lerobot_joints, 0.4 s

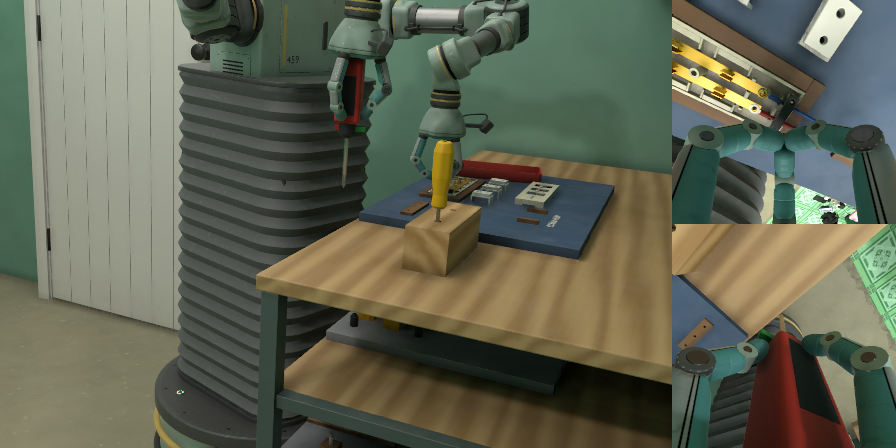R joints 112 46 -104 104 -111 112 -19, 470 -253 1017, -5 -4 -100, -78 -62 6, 37, tips 0 -23 144, 25 12 146, -27 11 146. L joints 95 23 -109 111 -117 86 52, 435 67 855, 0 0 -100, 98 -19 0, 3, tips 0 10 132, 8 -5 132, -8 -4 133. Torso joints 331. Base. Camera 1322 -1196 1180, -65 71 -27, 72 69 6
{"right_j1.pos": 112.5, "right_j2.pos": 45.8, "right_j3.pos": -103.9, "right_j4.pos": 104.3, "right_j5.pos": -110.5, "right_j6.pos": 112.4, "right_j7.pos": -19.1, "right_grip.pos": 26, "right_thumb_x.pos": 0.0, "right_thumb_y.pos": -23.0, "right_thumb_z.pos": 144.5, "right_index_x.pos": 24.6, "right_index_y.pos": 12.0, "right_index_z.pos": 145.8, "right_middle_x.pos": -26.8, "right_middle_y.pos": 11.0, "right_middle_z.pos": 146.1, "left_j1.pos": 95.0, "left_j2.pos": 22.9, "left_j3.pos": -108.6, "left_j4.pos": 110.9, "left_j5.pos": -117.2, "left_j6.pos": 86.2, "left_j7.pos": 51.5, "left_grip.pos": 2, "left_thumb_x.pos": 0.0, "left_thumb_y.pos": 9.6, "left_thumb_z.pos": 132.4, "left_index_x.pos": 7.9, "left_index_y.pos": -4.7, "left_index_z.pos": 132.5, "left_middle_x.pos": -8.5, "left_middle_y.pos": -4.4, "left_middle_z.pos": 132.6, "t1.pos": 331.5, "forward.pos": 0.0, "left.pos": 0.0, "turn_left.pos": 0.0}

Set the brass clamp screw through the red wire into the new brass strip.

{"right_j1.pos": 112.6, "right_j2.pos": 45.8, "right_j3.pos": -103.9, "right_j4.pos": 104.2, "right_j5.pos": -110.5, "right_j6.pos": 112.5, "right_j7.pos": -19.2, "right_grip.pos": 16, "right_thumb_x.pos": -1.0, "right_thumb_y.pos": 1.1, "right_thumb_z.pos": 132.2, "right_index_x.pos": -10.6, "right_index_y.pos": -5.7, "right_index_z.pos": 122.8, "right_middle_x.pos": 11.7, "right_middle_y.pos": -7.2, "right_middle_z.pos": 121.1, "left_j1.pos": 94.7, "left_j2.pos": 27.7, "left_j3.pos": -110.1, "left_j4.pos": 114.9, "left_j5.pos": -118.9, "left_j6.pos": 85.4, "left_j7.pos": 51.3, "left_grip.pos": 0, "left_thumb_x.pos": 0.0, "left_thumb_y.pos": 1.7, "left_thumb_z.pos": 126.5, "left_index_x.pos": -2.1, "left_index_y.pos": 1.3, "left_index_z.pos": 124.5, "left_middle_x.pos": 1.4, "left_middle_y.pos": 0.8, "left_middle_z.pos": 124.5, "t1.pos": 331.5, "forward.pos": 0.0, "left.pos": 0.0, "turn_left.pos": 0.0}
